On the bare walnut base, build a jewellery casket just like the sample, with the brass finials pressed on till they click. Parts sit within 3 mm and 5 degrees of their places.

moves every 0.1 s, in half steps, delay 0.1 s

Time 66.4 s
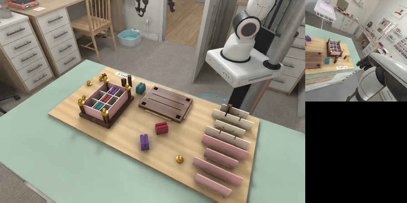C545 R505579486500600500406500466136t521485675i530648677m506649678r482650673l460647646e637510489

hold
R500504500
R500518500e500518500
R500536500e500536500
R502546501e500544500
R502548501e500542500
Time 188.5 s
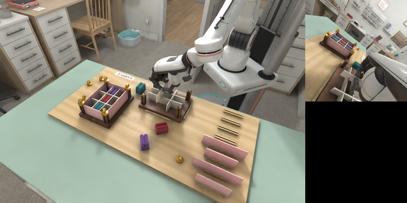C545 R511637406496600505416494553000t524556654i526576656m509564589r485561580l469558575e602531465

hold
hold
R499498502
hold
hold
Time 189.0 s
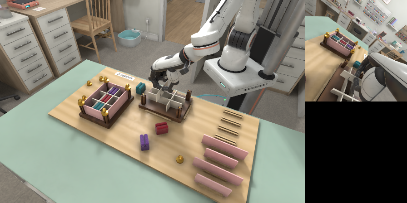C545 R511637406498600500416498554000t524556654i526576656m509564589r485561580l469558575e602531466

hold
R500504504498500496500
R497508505494500490500
R494510506493502489500
R495510504493500492500
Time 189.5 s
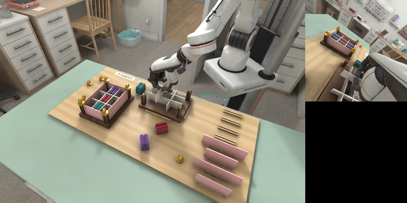C545 R510638407503600497416504554000t524556654i526576656m509564589r485561580l469558575e601531467

R498510503
R501508503
R502506501500500500500
R501504503
hold
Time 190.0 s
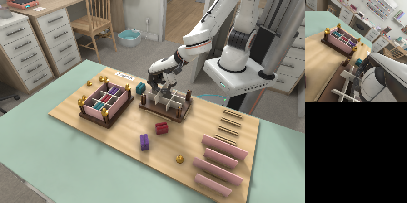C545 R510641407505600496416507554000t524556654i526576656m509564589r485561580l469558575e600531466

R497500505
hold
R498500503
R498500503502500501500
R498500503502500504500
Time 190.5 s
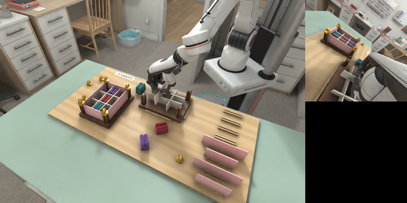C545 R509641407505600496416506554000t524556654i526576656m509564589r485561580l469558575e599532466

R503502502504500509500
R506506501506500510500
R504504500503500506500
hold
hold
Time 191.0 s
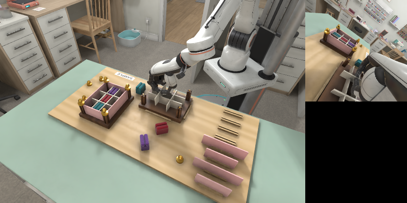C545 R510642407499600499416500554000t524556654i526576656m509564589r485561580l469558575e600532465

hold
hold
R502504501501502503500
R502508501503502506500
R504510500505500507500
R504510500503500506500
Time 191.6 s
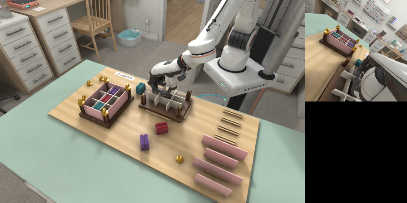C545 R510644407496600502416496554000t524556654i526576656m509564589r485561580l469558575e600532464

R502510501503502506500
R501506503501502505500
R501502503
hold
hold
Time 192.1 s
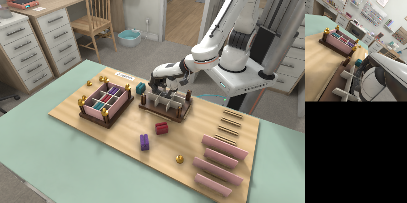C545 R510646407492600503417492555000t524556654i526576656m509564589r485561580l469558575e600533462

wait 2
Rt501503499i501497499l500500501
R498498503t499500500i500499500l500500501
R497498505t500499500i500501500l501500500
R497498505t500498500i499502500l501500500
Rt501498499i500503499
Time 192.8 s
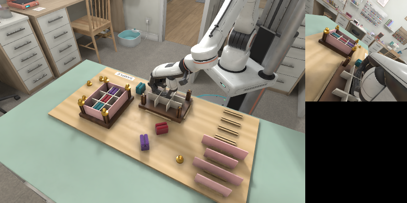C545 R509646407492600503417492555000t524554654i526577657m509564589r485561580l469558575e600533462

Rt501498500i500503500
Rt500496500i499504500
Rt500496500
Rt500496500i500502500
hold
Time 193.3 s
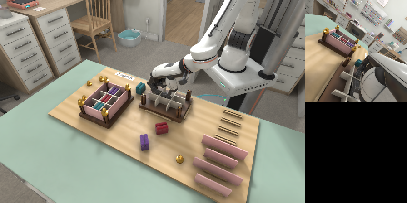C545 R509645408493600503417492555001t524550654i526582657m509564589r485561580l469558575e600533463

hold
R502488501
R502474501
R502460501t500498500
R501452503t500501500i499501500m500499506r500498505l501499503
R501454503t500502501m500499508r500499506l501498504
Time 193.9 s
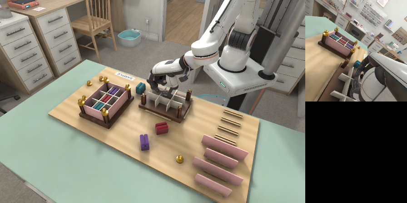C545 R509640407492600503417492555004t524548654i526582657m509564589r485561580l469558575e602531465

R501464503m500500508r501495507l501499503
R501478503i500501500m500500503r500498508l501500502
Rm500500503r500499507l501500502
Rm500500503l500500502
Rr500500503l500500502
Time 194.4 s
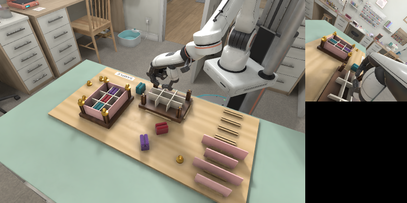C545 R509633407492600503417492555002t524550655i525584657m509563599r486557592l469557581e603531467

R501498503m499500503l500500502
Rt500498503i499503504m499500504
Rt500484514i499519516m499499520
Rt499465522i501542522m498519553l501500501
Rt499450518i507555515m498563570l501499501
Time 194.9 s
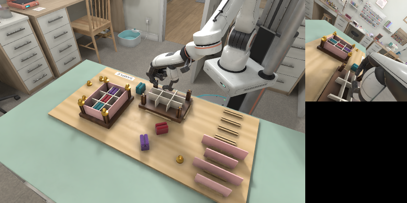C545 R509633408492600503417492555028t524534669i524605674m508562625r486557594l469557583e603531467

Rt500455507i507539504m500577553
Rt498469499i507521498m502561522l500499501
Ri504508498m502533502
Rt498493498m501515500
hold
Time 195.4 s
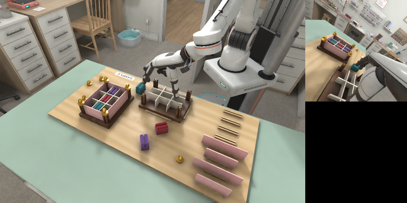C545 R509633408492600503417492555136t522486676i534649677m508647678r486557594l469555584e603531467

hold
R503488495500496500500t500507502i500498501m500498500
R506478485500492500500t500513502i500492501m500492500
R512476475500488500500t500517501i500489501m500488500
R516480468500484500500t500512500i500488500m500488500
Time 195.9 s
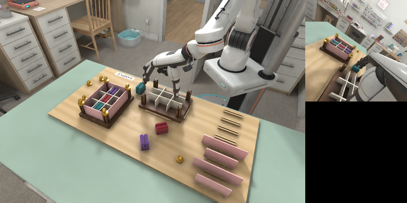C545 R510630404492600503414492550123t521497677i534640678m508642678r486557594l469555584e604530467

R517484459500480500500t500509500i500489500m500488500
R519484451498476499500t500510500i500489500m500488500
R521488447499474497500t500514500i500488500m501488500
R522488446499472497500i500489500m501488500
R523490444498472499500t500510500i500489500m500488500
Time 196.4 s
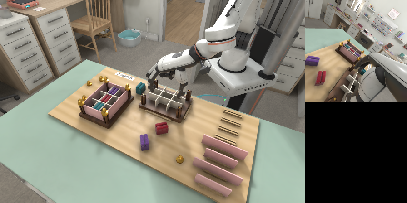C545 R515627390493600502405493530086t521515677i534622678m509623678r486557594l469555584e606530466

R523490444498472499500t500509500i500488500m500488500
R524494447498472499500t500509500i500488500m500488500
R522496446497474498500t500509500i500488500m500488500
R523494444497474498500t500509500i500488500m500488500
R522494446498472499500t500509500i500487500m500488500
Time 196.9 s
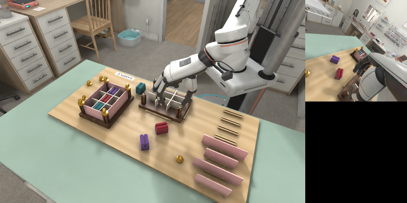C545 R521625374494600500400494504054t521528677i534603678m509604678r486557594l469555584e606531464

R522496446498472499500t500510500i500487500m500488500
R522498446499472497500t500510500i500487500m500487500
R522496446498472499500t500511500i500488500m500487500
R523498444497472498500t500511500i500494500m500494500
R523498444497474498500t500503499
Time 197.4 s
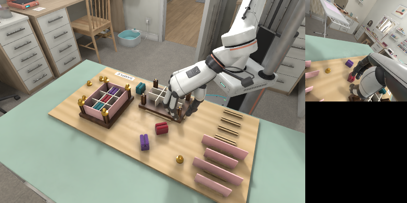C545 R527625358496600499403496478020t521544677i534585678m509585678r486557594l469555584e606532460

R522500446498474499500t500504499i500496499m500497499r500500499l501500499
R523500444498472499500t500502500i500498500m500498500r500500501l501500500
R522500446499472497500r500500501
R522500446499472497500t500501500
R521500443498472499500t500504499i499498499m500498499r500500499
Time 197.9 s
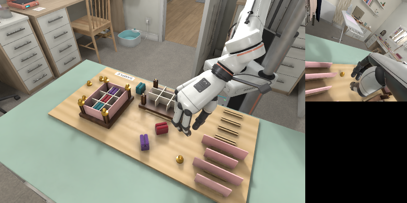C545 R533626342498600500412498453014t522548677i534583678m509583678r486557594l470555584e604535453

R523502444498474499500t500502500i500500499m500500499r500500499
R522504446497474498500i500501500
R520504445497472498500m500501501
R520504445498472499500
R523506444498472499500
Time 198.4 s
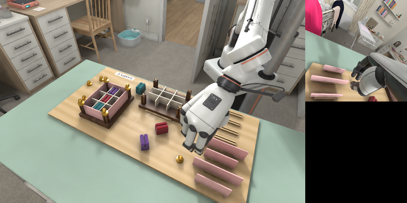C545 R539627326498600500427499432013t522549677i534584678m509583678r486557594l470555584e602540445

R522508446498474499500
R519508451498476499500
R519510455498478499500
R516510461498480499500
R514512464498482499500
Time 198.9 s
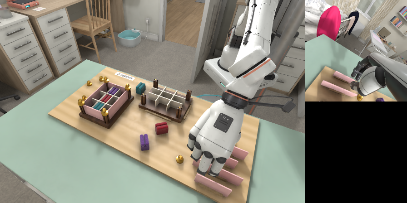C545 R544630311499600501445500416013t522549677i534584678m509583678r486557594l470555584e599547436

R512512472498486499500
R510514478498490499500
R506516485498494499500
R504514493498496499500
R501508498
